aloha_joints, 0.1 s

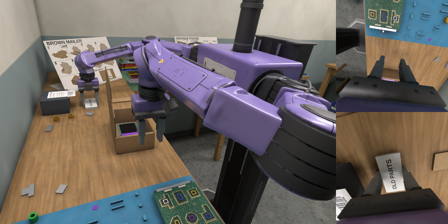R joints 97 61 72 78 -55 -95 -50, 561 -421 15, 0 0 -100, -100 -8 0, 55. L joints 103 49 91 124 -39 -115 27, 387 127 141, 0 0 -100, 100 4 0, 41. Torso joints 656. Base. Camera 503 572 455, -31 -84 -45, -95 31 6
[1.796, 0.847, 1.588, 2.168, -0.678, -2.011, 0.466, 0.44, 1.692, 1.057, 1.261, 1.356, -0.967, -1.657, -0.876, 0.58, 0.656, 0.000, 0.000, 0.000]

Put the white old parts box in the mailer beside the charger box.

[1.796, 0.846, 1.588, 2.168, -0.678, -2.011, 0.466, 0.44, 1.691, 1.056, 1.260, 1.355, -0.966, -1.656, -0.877, 0.55, 0.656, 0.000, 0.000, 0.000]
